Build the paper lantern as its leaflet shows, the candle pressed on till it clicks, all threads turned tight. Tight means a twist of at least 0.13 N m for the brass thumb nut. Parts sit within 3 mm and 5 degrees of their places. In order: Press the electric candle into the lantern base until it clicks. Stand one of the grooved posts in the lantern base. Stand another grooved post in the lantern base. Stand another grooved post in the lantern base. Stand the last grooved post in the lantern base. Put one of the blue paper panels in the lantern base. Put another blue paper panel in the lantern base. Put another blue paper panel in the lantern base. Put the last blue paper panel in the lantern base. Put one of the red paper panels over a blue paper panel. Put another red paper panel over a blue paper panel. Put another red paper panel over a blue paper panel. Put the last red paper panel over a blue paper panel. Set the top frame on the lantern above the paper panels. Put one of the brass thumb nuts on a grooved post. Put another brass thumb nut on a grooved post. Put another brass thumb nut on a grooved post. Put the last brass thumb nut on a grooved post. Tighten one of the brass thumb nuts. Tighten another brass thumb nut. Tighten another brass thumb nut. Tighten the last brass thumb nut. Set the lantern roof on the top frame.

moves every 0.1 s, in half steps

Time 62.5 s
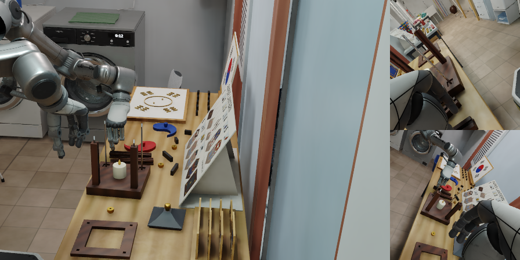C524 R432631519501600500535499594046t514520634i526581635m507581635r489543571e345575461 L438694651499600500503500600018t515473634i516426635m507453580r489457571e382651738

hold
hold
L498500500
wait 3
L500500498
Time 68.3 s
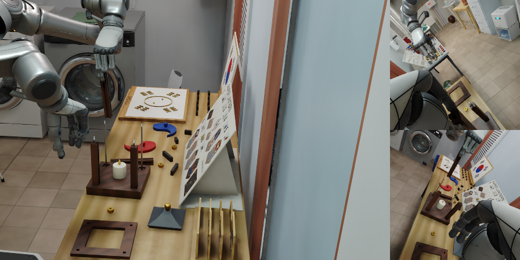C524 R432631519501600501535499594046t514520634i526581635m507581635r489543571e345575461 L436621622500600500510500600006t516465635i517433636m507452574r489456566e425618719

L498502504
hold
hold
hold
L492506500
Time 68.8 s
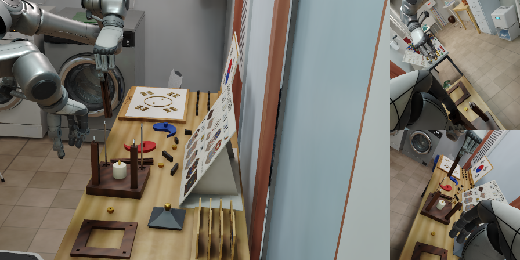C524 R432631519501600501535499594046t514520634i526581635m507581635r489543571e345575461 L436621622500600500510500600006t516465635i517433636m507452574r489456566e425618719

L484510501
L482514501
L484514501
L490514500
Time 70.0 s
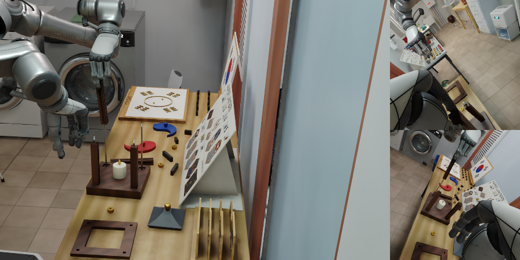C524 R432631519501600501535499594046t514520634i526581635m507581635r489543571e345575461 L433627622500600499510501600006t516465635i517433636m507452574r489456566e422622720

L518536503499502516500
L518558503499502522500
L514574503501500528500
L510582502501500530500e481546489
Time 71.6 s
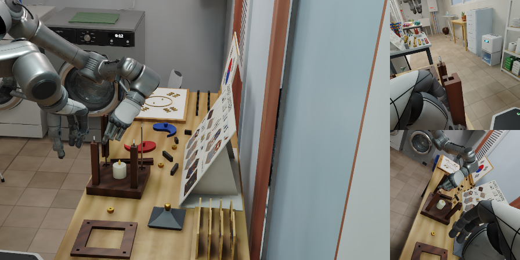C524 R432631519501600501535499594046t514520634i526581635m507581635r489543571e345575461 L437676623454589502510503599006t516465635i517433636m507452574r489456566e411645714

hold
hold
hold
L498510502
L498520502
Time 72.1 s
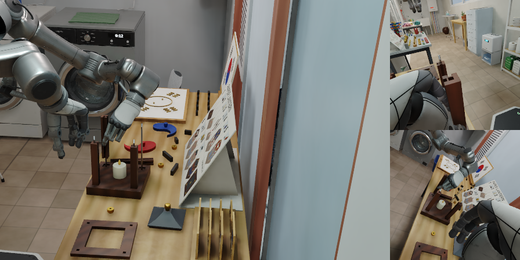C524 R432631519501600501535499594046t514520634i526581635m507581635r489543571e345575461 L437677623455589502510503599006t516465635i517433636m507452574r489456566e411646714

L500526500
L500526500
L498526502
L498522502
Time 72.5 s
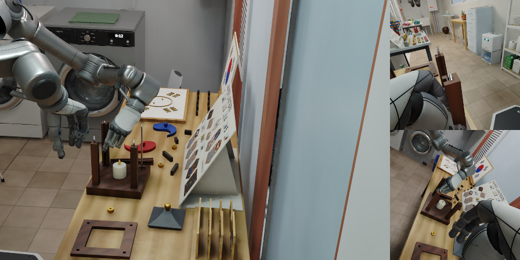C524 R432631519501600501535499594046t514520634i526581635m507581635r489543571e345575461 L437682623454589502510503599006t516465635i517433636m507452574r489456566e410648713

L498512502
hold
hold
L498502500500498500500t501492498i501509497
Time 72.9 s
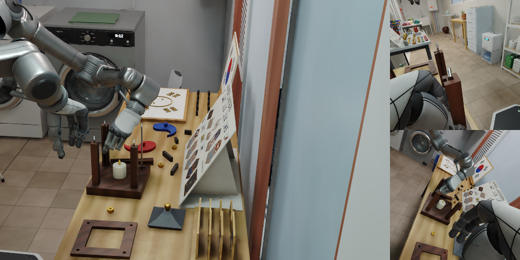C524 R432631519501600501535499594046t514520634i526581635m507581635r489543571e345575461 L437684623455589502510503599006t516465635i517433636m507452574r489456566e409648713

L500502500t502479493i503521492
L500500502500498500500t504466485i506534484m500500499r500499498
Lt505459480i508539479m500500497r500499497
L502502504502500498500t505460480
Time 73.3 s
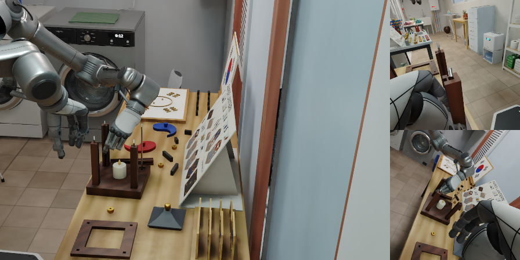C524 R432631519501600501535499594046t514520634i526581635m507581635r489543571e345575461 L437684623455589501509503600004t516463634i517435635m507452572r489455563e409648713

L502502504502500496500t505460480m500500497r500499497
L498502500498500500500t505461480i508539478m500500497
L492504496496500506500t505461480m500499497r500499498
L498502500500498502500t505461480
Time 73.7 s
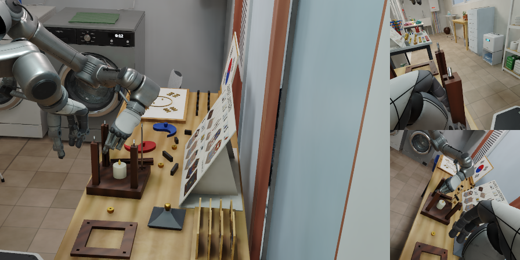C524 R432631519501600501535499594046t514520634i526581635m507581635r489543571e345575461 L437684622453589501509504600004t516463634i517435635m507452568r489454561e409649713

L504502506504496494500t505461480
L498502508504498498500t505461480
L492504504502500504500t505461480
L498504496496504502500t505461480
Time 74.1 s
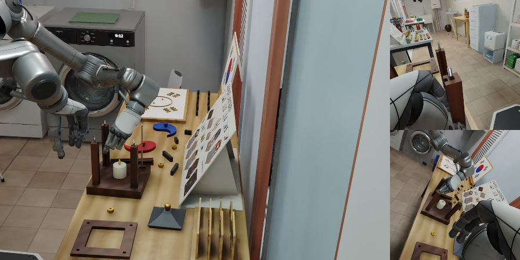C524 R432631519501600501535499594046t514520634i526581635m507581635r489543571e345575461 L437684623454589502508502600004t516463634i517434635m507451568r489453561e409648713

L502502492494506496500t505461480
L498502498500504498500t505461480
L492502506504502504500t505461480
L496502504502498502500t505461480
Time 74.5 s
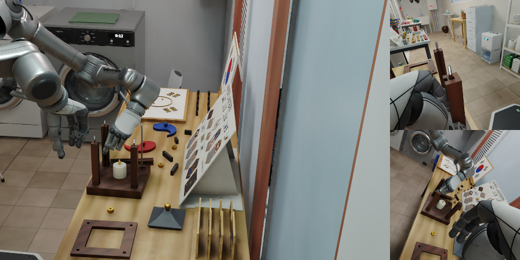C524 R432631519501600501535499594046t514520634i526581635m507581635r489543571e345575461 L437685623454589503510502599004t516463634i517434635m507451568r489453561e409648713

L500504500t505461480
L500504500498498498500t505461480
L498506500t505461480
Lt505461480
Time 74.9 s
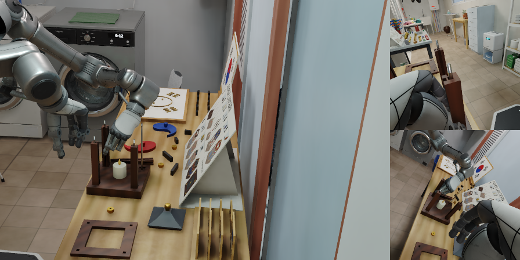C524 R432631519501600501535499594046t514520634i526581635m507581635r489543571e345575461 L437686623455589501509503600004t516463634i517434635m507451568r489453561e409649713

Lt505461480
Lt505461480
Lt505461480
Lt503469487i506531486
Lt501489497i502511497
Lt500501500i500499500
hold
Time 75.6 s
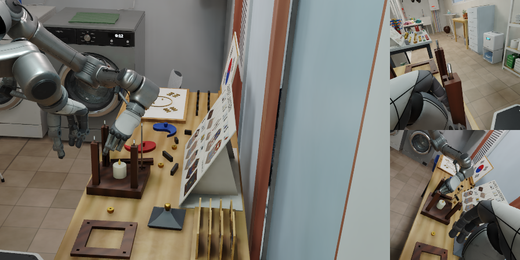C524 R432631519501600501535499594046t514520634i526581635m507581635r489543571e345575461 L437686623455589501509503600006t516464634i517433636m507451568r489453561e409649713

hold
Lt500500499i500500499
Lt500502499i500498499
Lt499507500i500494500m500501503r500501503
Lt498509500i499491500m500502505r500502506
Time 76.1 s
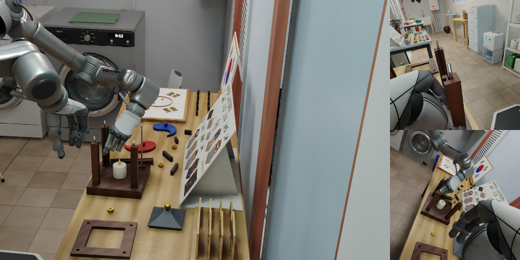C524 R432631519501600501535499594046t514520634i526581635m507581635r489543571e345575461 L437686623455589501509503600011t516468634i517430635m507452568r489454561e409649713

Lt499506500i499495500m499501509r500503507
Lt500502500i500499500m499501508r500502507
Li500502500m500500503
Lm500500502r500500503
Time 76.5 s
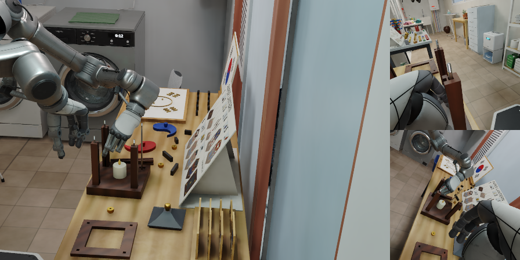C524 R432631519501600501535499594046t514520634i526581635m507581635r489543571e345575461 L437686623455589501509503600019t515474634i516424635m507454577r489457569e409649713

Lm500500502
L500500498
L510490498m500499502
L520476501
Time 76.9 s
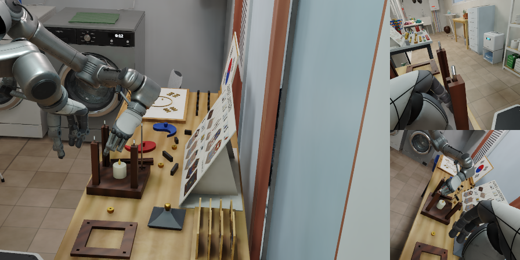C524 R432631519501600501535499594046t514520634i526581635m507581635r489543571e345575461 L438684622455589501509503600018t515473634i516425635m507453579r489457571e409649712

L524450505500498498500
L523434511502496492500
L514464535503488476500
L509506560502480464500
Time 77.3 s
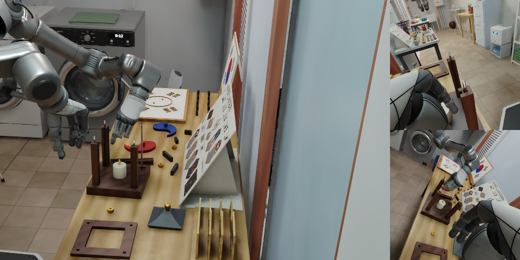C524 R432631519501600501535499594046t514520634i526581635m507581635r489543571e345575461 L443675627466594500502501600018t515473634i516425635m507453580r489457571e411643717

L529528563502478462500
L557538551502482464500
L576540534503486472500
L581540524503488478500
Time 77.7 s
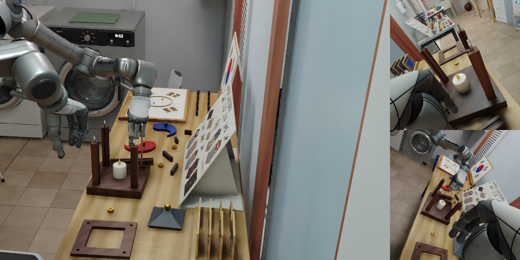C524 R432631519501600501535499594046t514520634i526581635m507581635r489543571e345575461 L455682637487599499490500600018t515473634i516426635m507453580r489457571e403645726

L577544520501490480500
L567548517501492482500
L541546510501496488500
L514540503
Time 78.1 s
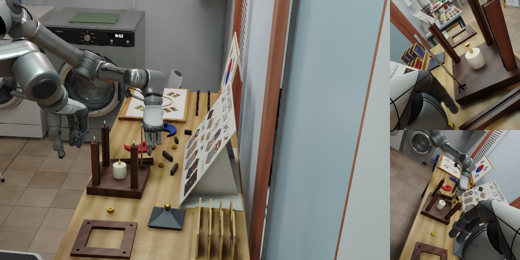C524 R432631519501600500535499594046t514520634i526581635m507581635r489543571e345575461 L470692641499600500485500599018t515473634i516426635m507453580r489457571e404647723

L502524502500498496500
hold
L498502500
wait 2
L498502500
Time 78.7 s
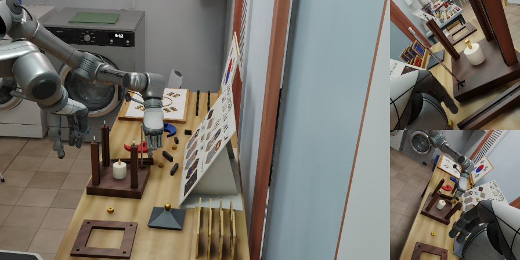C524 R432631519501600501535499594046t514520634i526581635m507581635r489543571e345575461 L470694641500600500484500599018t515473634i516426635m507453580r489457571e403648722

hold
L498502500
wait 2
L498516500
L498532500500502500500
L498538500
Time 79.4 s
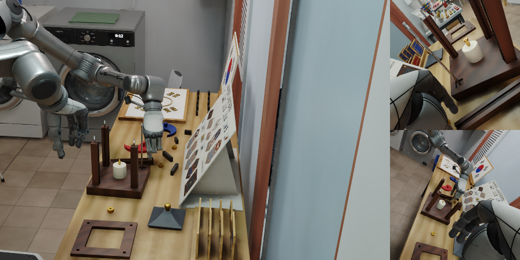C524 R432631519501600501535499594046t514520634i526581635m507581635r489543571e345575461 L470698640500600500484500599018t515473634i516426635m507453580r489457571e402649721

L498534500
L498520500
hold
hold
hold
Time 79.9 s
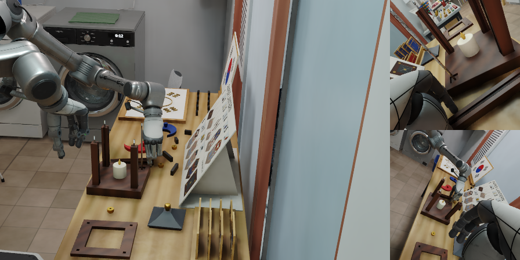C524 R432631519501600501535499594046t514520634i526581635m507581635r489543571e345575461 L470702640500600500485500599018t515473634i516426635m507453580r489457571e402651720

hold
L498500502
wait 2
Lt500499500
Lt501496500i500504500
hold
Lt501496500i500504500
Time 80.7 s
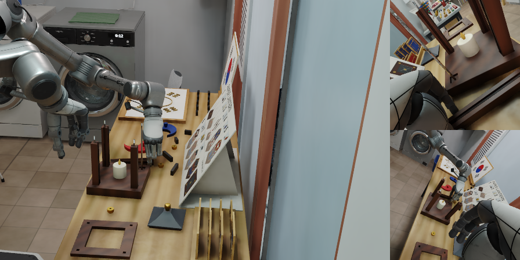C524 R432631519501600501535499594046t514520634i526581635m507581635r489543571e345575461 L470702640500600500485500599013t515470634i516429635m507453580r489457571e401651721

Lt500497500i500504500
Lt500497500i500504500
Lt500497500i500504500
Lt500497500i500504500
Lt501497500i501505500
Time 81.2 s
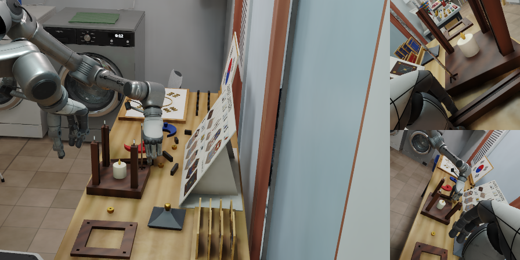C524 R432631519501600501535499594046t514520634i526581635m507581635r489543571e345575461 L470702640500600500485500599007t516466634i516433636m507453580r489457571e401651720

Li501503499
Lt500497499i501503499m500500497r500500497
L498498502t500494499i500505499
L496482502m500500496r500500497
L490460500m500500497r500499497
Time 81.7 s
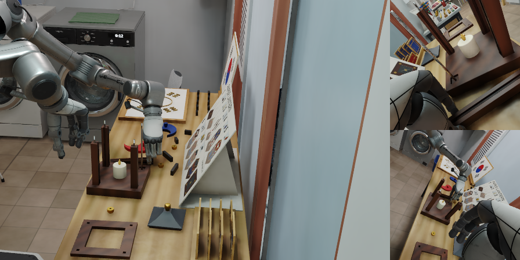C524 R432631519501600501535499594046t514520634i526581635m507581635r489543571e345575461 L470700640500600500485500599006t516466634i516434636m507453577r489457568e402650721

L480432499i501506498m500500497e503486516
L470410495
L454408494
L438412493
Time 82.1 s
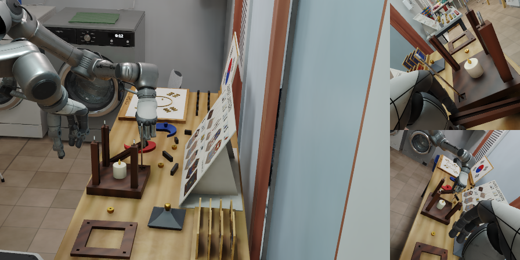C524 R432631519501600501535499594046t514520634i526581635m507581635r489543571e345575461 L463683639501600500485500599006t516466635i517434636m507453574r489456566e402646726

L426420492
L421424490500500502500
L431420491
L451410490
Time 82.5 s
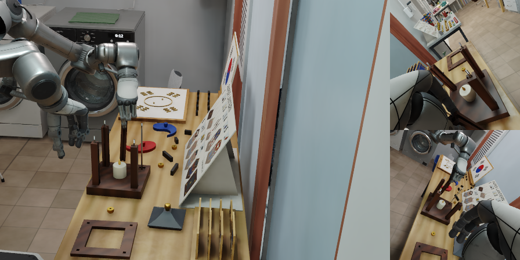C524 R432631519501600501535499594046t514520634i526581635m507581635r489543571e345575461 L448664637501600500484500599006t516466635i517434635m507453574r489456566e401642732

L483402487500504502500e546456492
L509398482500508502500e561448477
L523396477500510502500
L529396475500510502500
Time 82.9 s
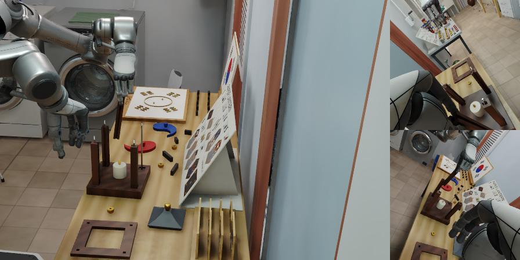C524 R432631519501600500535499594046t514520634i526581635m507581635r489543571e346575461 L448642633501600500489500599006t516466635i517434635m507453574r489456566e413630728

L533400472500512502500
L538406468500514502500
L552426457498518500500
L560450449498522500500
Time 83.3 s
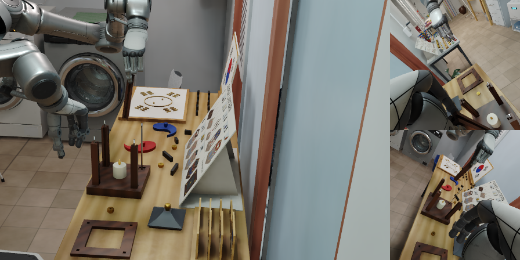C524 R432631519501600500535499594046t514520634i526581635m507581635r489543571e345575461 L458622626500600500500500600006t516466635i517434635m507453574r489456566e427616718

L548484460500518500500
L529510477500510498500
L510514494
hold
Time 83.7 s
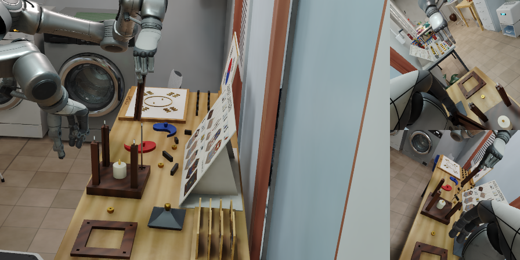C524 R432631519501600501535499594046t514520634i526581635m507581635r489543571e345575461 L466621619499600500509500600006t516466635i517434635m507453574r489456566e432613709

L498502502i501504499
hold
Lt501493498i501506499
L496502502498498492500t502490497i501508498m500500498r500499498
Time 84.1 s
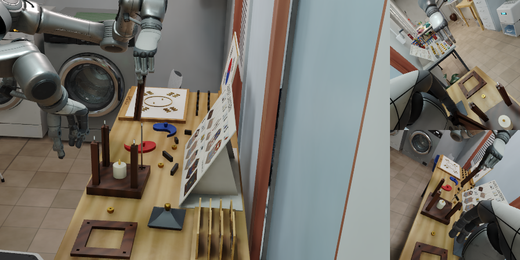C524 R432631519501600501535499594046t514520634i526581635m507581635r489543571e345575461 L466621619500600500509500600006t516466635i517434636m507453574r489456566e432613709

L494504502495496486500i501509497m500500497r500499497
L494504504495494484500m500500497
L494504504495494484500m500500497r500499497
Lm500499497
